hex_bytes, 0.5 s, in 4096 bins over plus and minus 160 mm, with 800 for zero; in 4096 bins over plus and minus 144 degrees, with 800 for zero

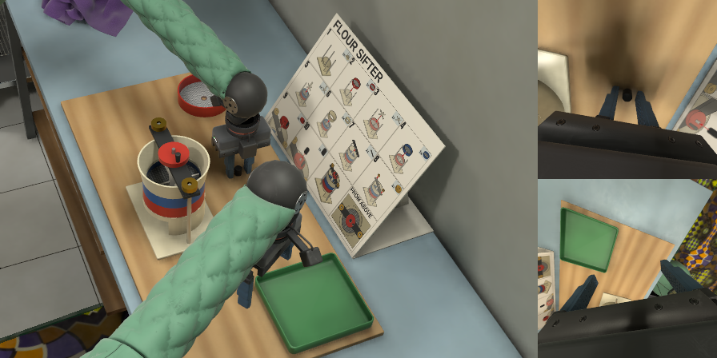R 81 1153 852, -1 100 0, -55 0 -84, 110. L 37 1343 1265, -1 100 0, 92 1 40, 30. Base. Camera 1369, 6 73 68, 100 -7 0

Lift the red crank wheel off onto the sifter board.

8008008008008008000007DA78F3A18017FE800501800800800
